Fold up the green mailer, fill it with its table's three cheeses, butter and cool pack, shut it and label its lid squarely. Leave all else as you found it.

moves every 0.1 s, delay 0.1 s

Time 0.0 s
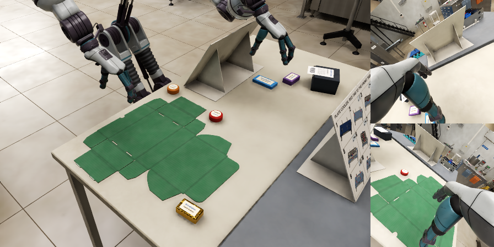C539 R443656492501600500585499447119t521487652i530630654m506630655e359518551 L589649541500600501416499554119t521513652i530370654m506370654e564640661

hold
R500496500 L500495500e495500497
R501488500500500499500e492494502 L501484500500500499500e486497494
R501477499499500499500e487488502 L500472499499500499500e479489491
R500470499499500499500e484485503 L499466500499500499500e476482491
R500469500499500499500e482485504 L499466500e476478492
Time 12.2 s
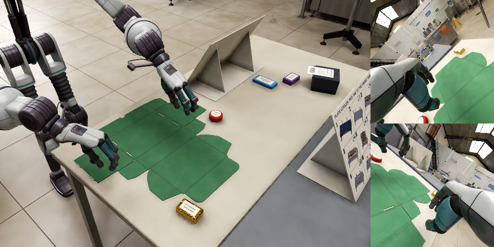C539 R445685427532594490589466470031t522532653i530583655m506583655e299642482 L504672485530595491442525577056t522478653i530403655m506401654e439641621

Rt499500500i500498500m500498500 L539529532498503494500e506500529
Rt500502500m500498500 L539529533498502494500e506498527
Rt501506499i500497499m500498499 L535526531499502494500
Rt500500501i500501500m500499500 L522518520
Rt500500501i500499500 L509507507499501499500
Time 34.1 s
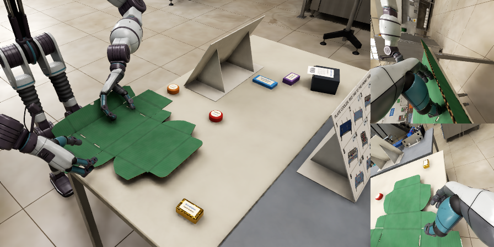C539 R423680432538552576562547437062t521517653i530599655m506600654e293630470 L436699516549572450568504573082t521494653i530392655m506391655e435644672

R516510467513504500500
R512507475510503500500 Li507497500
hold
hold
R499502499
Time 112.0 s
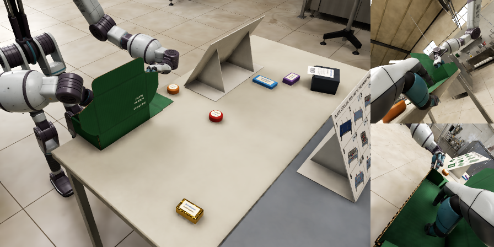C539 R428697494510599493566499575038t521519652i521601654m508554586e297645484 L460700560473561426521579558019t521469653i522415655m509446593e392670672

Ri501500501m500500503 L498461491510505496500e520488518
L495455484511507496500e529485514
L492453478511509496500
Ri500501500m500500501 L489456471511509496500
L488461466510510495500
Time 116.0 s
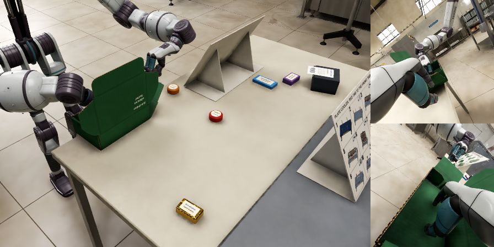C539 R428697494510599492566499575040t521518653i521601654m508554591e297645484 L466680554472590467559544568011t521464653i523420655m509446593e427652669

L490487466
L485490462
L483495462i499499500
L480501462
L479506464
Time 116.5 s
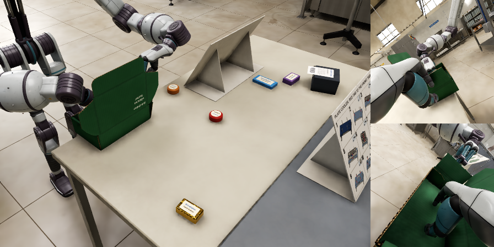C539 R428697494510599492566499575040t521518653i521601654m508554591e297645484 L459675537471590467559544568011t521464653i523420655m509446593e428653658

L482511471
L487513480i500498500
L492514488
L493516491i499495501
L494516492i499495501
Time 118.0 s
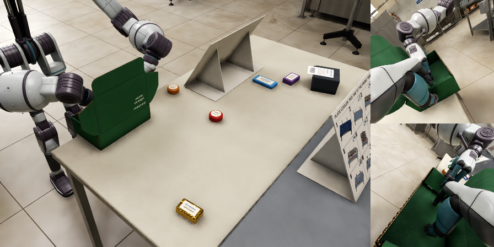C539 R428697494510599492566499575040t520518653i521601654m508554591e297645484 L448690523491599490565514575014t521465653i522416656m509446593e428654646

L498509496516500487500i501505499
L499505497511499491500
hold
hold
Li500503499
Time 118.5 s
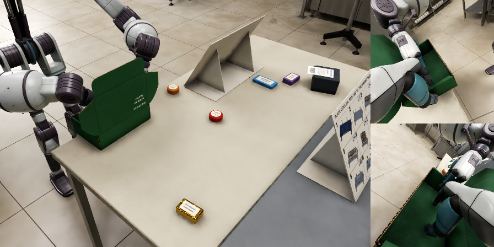C539 R428697494510599492566499575040t521518653i521601654m508554591e297645484 L447693523507599508565489575012t521465653i523419655m509446593e432651641

hold
R498508498 L502501501498501502500
R498507498 L504500503496501504500t501497500i500501500
L504500503496500503500t501494500
R499507499 L503500502497500503500i500501500
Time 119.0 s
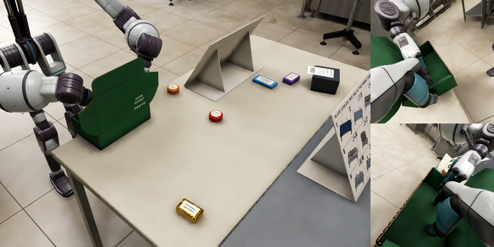C539 R428697494510599492566499575040t521518653i521602654m508554591e297645484 L448693523504600505566494575011t521463653i523418655m509446593e432651642

L504502504490500508500t500499500
L506503506481500516500t501489497i502513497m500500498
L507504509476500520500t502478492i504524492m500501496
L508506509474500522500t503468488i505531489m500501496
L506508507473499523500t503470488i504523491m500500496
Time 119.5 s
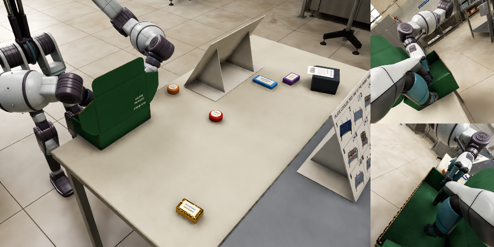C539 R428697494510599492566499575041t521516653i521602654m508554591e297645484 L449692525478594475563533570003t521458652i524424654m509445589e425656649

L505508505474499522500i504525490m500500496
L503506502483499514500t504475490i505527489
L501503499495500504500t504478492m500500496
L498499495511500491500t504480493m500500496
L495498493523500482500
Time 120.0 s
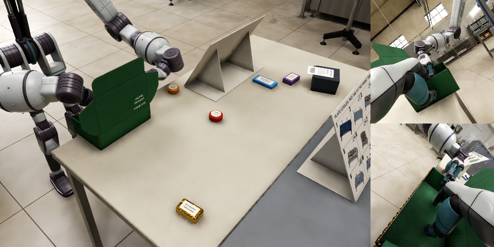C539 R428697494510599492566499575042t521516653i521601654m508554591e297645484 L450693525462582456554558562001t521453650i524419655m509445584e418661648

L494499492528500477500i505532488m500500496
L495501494527500478500e524482492
L497503497517500486500t503475491i503527490m500499497e514490491
hold
Lt503471489i502523491
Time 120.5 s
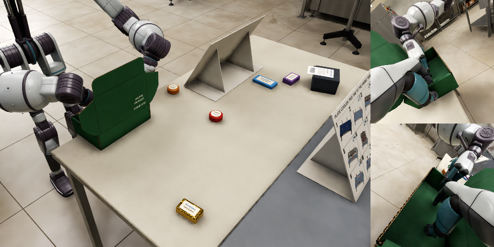C539 R428697494510599492566499575041t520517653i520602654m508554591e297645484 L448692524493599491565511575003t521458653i524425653m509444579e430653647

hold
L502505501502500499500
L501505499509500493500
L500505498514500490500
L502505501502501499500
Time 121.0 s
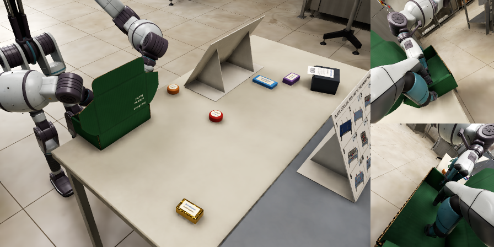C539 R428697494510599492566499575042t520516653i520602654m508554591e297645484 L448692524499600498565502576003t521458653i524425653m509444579e431652646

L505506505485501513500
L507506509474500521500
L507507508472500523500
L506508506471500523500t506474490
L504508503473500522500t506477491i505528489
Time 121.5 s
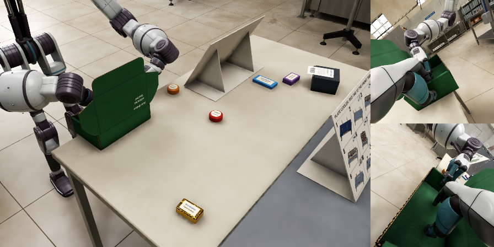C539 R428697495510599492566499575042t520515653i521601654m508554591e297645484 L449692525473591469560541569001t521454651i523421655m509444579e425656650

L502506501482499515500
L500503498494499505500t506481493
L497501495510500492500
L495499493522500482500
L494500492529500477500i505531488
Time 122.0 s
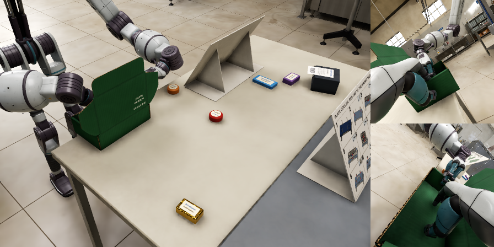C539 R428697494510599492566499575042t521515653i521601654m508554591e297645484 L450692525467586462557550565000t521453651i523421655m509444579e420659649

L495501493529500477500
L497503496519500485500t505477491i505526490
L500505499
Lt504473489i504521492
hold
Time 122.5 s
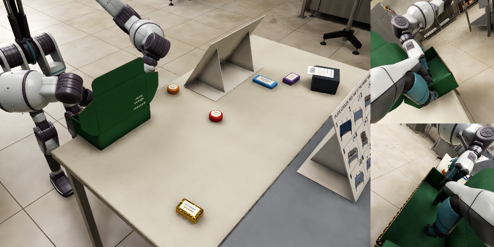C539 R428697494510599492566499575042t521516653i521602654m508554591e297645484 L449692524493599491565511575002t523457653i525426653m509444579e431651648

L501506502502500499500
L499506500509500493500
L498506499514500490500
L501505501502501499500
L504506505485501513500e484513513
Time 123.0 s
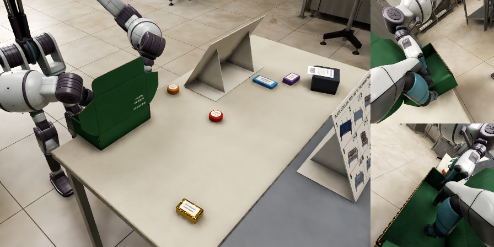C539 R428697494510599492566499575042t521516653i521602654m508554591e297645484 L448692524500600499566500575002t523458653i525427653m509444579e433649645

L506506508475500521500e473521517
L506507508472500523500
L505508506471500524500i503524490
L503508504472500523500t504478491i504526489
L502506502482500515500
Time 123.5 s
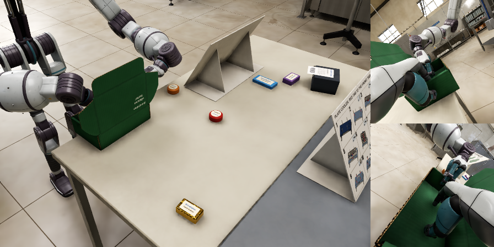C539 R428697494510599492566499575042t521515653i521601654m508554591e297645484 L450693526462582457554557562000t522452650i523422654m509444579e420659649

L500503499494500504500t505481493
L497501496510500492500
L495499494522500482500
L493499493529500477500i503528489
L494501493529500477500
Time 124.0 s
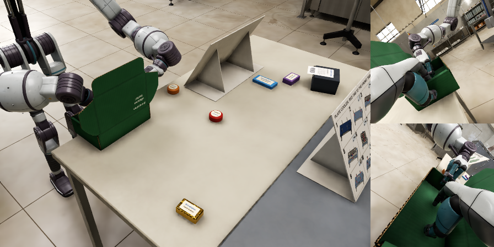C539 R428697494510599492566499575042t521515653i521601654m508554591e297645484 L449692525480595476562531572000t523454651i525425653m509444579e427654650

L497503496519500485500t504478492i503524491
Lt505476491i504521492
hold
hold
L499505499508500494500
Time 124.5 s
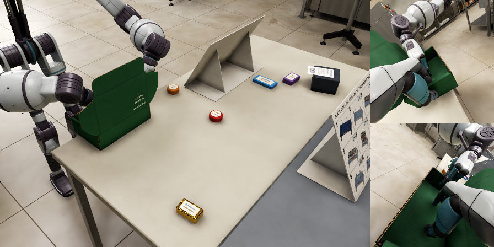C539 R428697494510599492566499575042t521515653i521601654m508554591e297645484 L449692524493599492565510575000t523456652i525427653m509444579e432651648

L498505498514500489500
L500505501502501499500
L503505505484501514500
L505506508474500522500t503473489i502519493
L506507508471500523500
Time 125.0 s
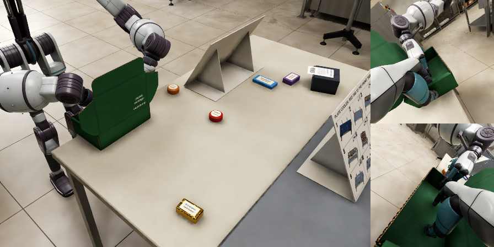C539 R428697494509599492566499575042t521515653i521601654m508554591e297645484 L449692524489599487565517574000t523455652i525427653m509444579e432650648

L505508506471500524500t504476490i503522491
L504508503473500523500t505479492i505525490
L502506501482500515500
L500504499493500505500
L496501496509500492500t503482493
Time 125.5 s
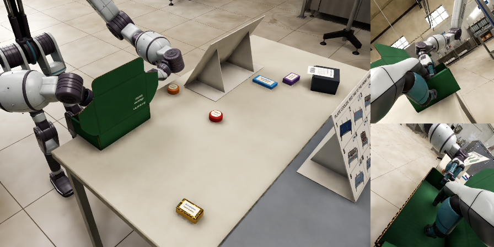C539 R428697494510599492566499575043t521515653i521601654m508554591e297645484 L450693525460579454552561560000t524452650i527421655m509444579e421659649

L494500494522500483500
L493500493528501477500i502528488e527480501
L493501493528501477500
L496502496518500485500t503480492i501524490
hold
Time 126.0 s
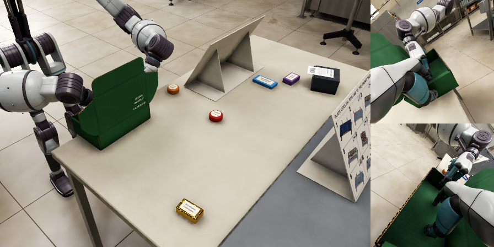C539 R428697494510599492566499575042t521515653i521601654m508554591e297645484 L449692524492599490565513575000t524455651i528428653m509444579e431651649

Lt503476491i500520492
hold
R499505498t501505500i501495500
R501499498501501502500t501515499i502486499m500500499
R502492498502505504500t502525497i503475497m500500496
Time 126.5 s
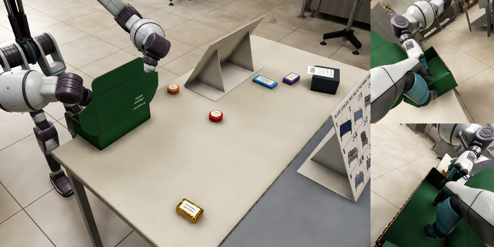C539 R427697494509599493566499575035t521520653i521597654m508554591e297645484 L449692525493599492565511575000t522454652i524428652m509444579e433650649

R504489501505516506500t503531494i505470494 L501504500500500500500
R503490505508527508500t503526494i504476494m500500496
R502496510512535508500t499488503i498510503m500500505
R503498510514540508500t498484505i497515505
R505501511517541506500t498482504i497516504m500500503 L501504500
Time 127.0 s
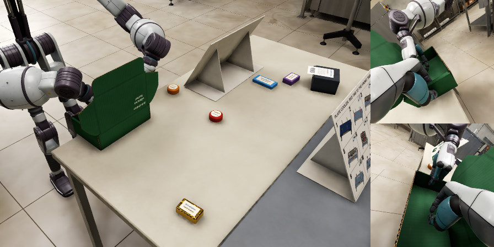C539 R429692497497600506591500542005t523540651i524577652m508554590e296647486 L449692524493599492565510575000t522454652i524428652m509444579e433650649

R508502511520542504500t499494501i499506501m500500502 Lt506476490i503520492
R509505513522541501500m500500501
R511507515523539498500
R513508517523537494500
R514508518522535492500
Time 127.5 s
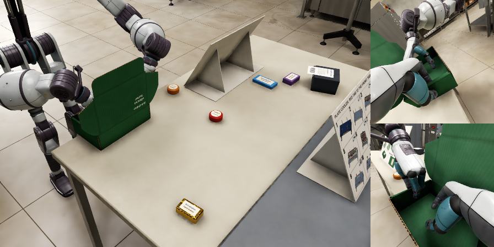C539 R434693504512590542596500472021t521529653i522587654m509554593e291659501 L449692524493599492565510575000t523454652i524428652m509444579e433650649

R515509520519529491500
R516509521515522491500 L500504501499500501500
R515509519510515493500 L500504502494500505500
R512507517505509495500 L500505503488500510500
R510504514e503505515 L501505504484500514500
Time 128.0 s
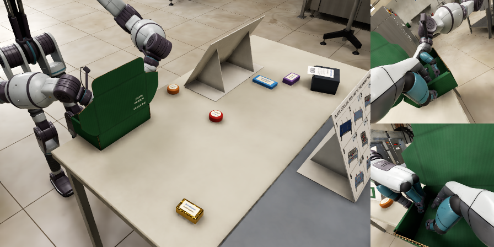C539 R443696514544572554577501436021t521529653i522587654m509554593e288673528 L449692525489599487565517574000t523454651i524428653m509444579e432651649

R509503512500501499500e503500502 L502505504482500514500
R508501509e503498495 L502505503485499512500t505479492i504521492
R506501507e502498494 L502504501489499509500
R504502506e501499497 L501503501
R505502508e503500501 L499503500497500502500i503524490
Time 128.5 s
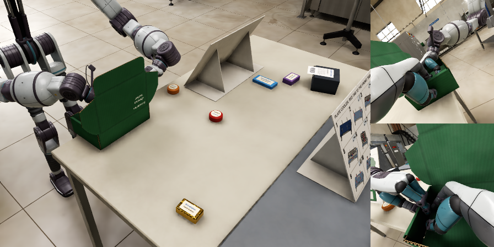C539 R447696518546571553576500435021t520529653i522587654m509554593e290673530 L449692525471589465558545568000t524451650i525427654m509444579e425656652

R505502508
Rt503500501
Rt504499501 L498503497
Rt505499501i500500501
Rt506499501
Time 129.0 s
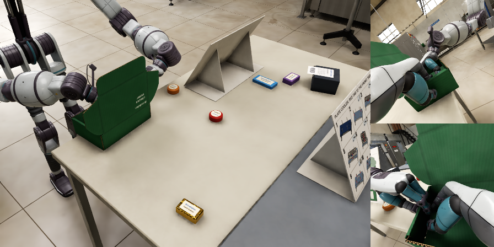C539 R447696519546571553576500435021t518530653i522587655m509554593e290673529 L449692526471589465558545568000t523451651i524427653m509444579e424656653

Rt507499501
L498503497500500500500
Rt508499500 L497502496507500495500
R503502505t508498500 L496501494514500489500
Rt508498500 L495501493519500485500
R502501504t508498501 L494502493519500485500
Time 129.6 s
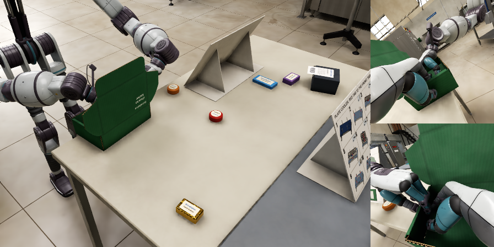C539 R447696519546571553576500435021t519530653i522587655m509554593e290673530 L449692526479594475561533572000t524452651i524428653m509444579e428654652

Rt509498501i500499500 L496506495517500487500
Ri500499499 L497510496512500490500i504520492
L497514498507500495500
Rt509497501 L498518499t501476490i504520492
Ri500501500 L498519500
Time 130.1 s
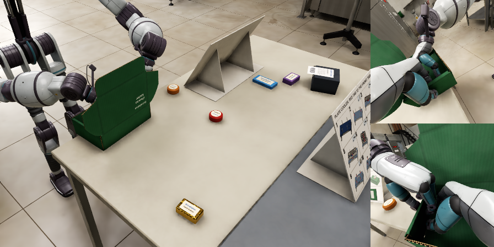C539 R447697519545571553576500435019t520531653i522586655m509554593e290673529 L449693525501600499565500576000t525454652i526430652m509444579e435648647

R503500503t510496501 Lt500481493i501515494
R502500501 Lt500493498i500505498
R501500500t510495501 Lt500499500i499499500
R501499499t509494501 Lt500499500
R500498499 Lt501498499i500498500m500500503
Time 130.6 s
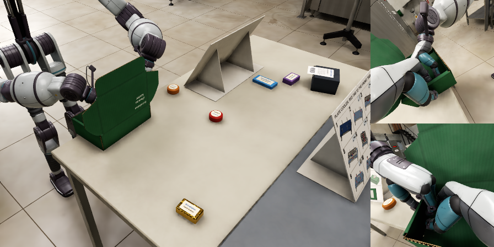C539 R447697519545571554576500435020t524530653i523587654m509554593e289673529 L449694524501600500565500576000t524458653i526431652m509444575e434649647

R500497498t506495500 Lt500498499i500498500m500500503
R500498498t504497500
Rt502498500 Lt500497499
R501500499t499500500 Li500501501m500500505
Rt498501500 Lm500500506
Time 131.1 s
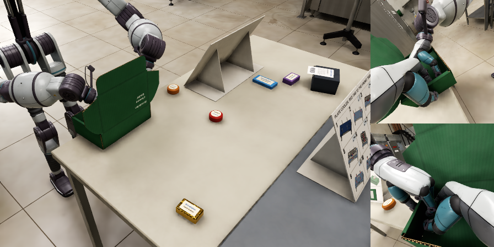C539 R446697518546571554576500435025t528526653i523587654m509554593e289673529 L449695524501600500565500576002t524459652i526429652m509444574e434649647

Rt497502500 Lt501496499m500500507
Rt496503500 Lt501496498i500501499m500501506
Rt496503500 Lt501495498m500500506
R500500498 L500509502m500500507
R494497490497495502500 L500502503501498501500t501499499i500496501m500500508
